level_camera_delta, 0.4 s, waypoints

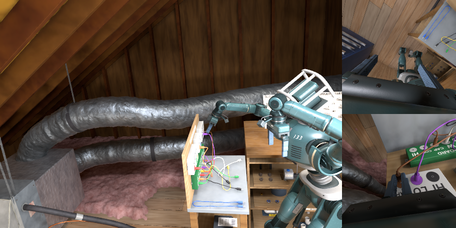R 179 807 1915, -47 88 9, -20 0 -98, 13. L 399 590 1133, 0 100 0, -14 0 99, 110. Base. Camera 1038, -4 32 95, 99 11 0

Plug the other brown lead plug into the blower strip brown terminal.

R499497500497501491488 L500500500 B500500500
